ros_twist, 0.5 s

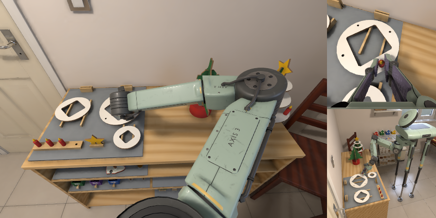R 739 124 74, 63 7 -77, 24 -97 11, 15. Base. Head -3 46. Camera 237 -4 595, 70 -3 -72, -5 -100 0

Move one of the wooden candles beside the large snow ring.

twist: {linear: {x: 0.002, y: -0.002, z: -0.021}, angular: {x: 0.00, y: 0.00, z: 0.00}}
gripper: {position: 0.009}
cmd_vel: {linear: {x: 0.000, y: 0.000}, angular: {z: 0.000}}
head: {pan: 0.00, tilt: 0.00}
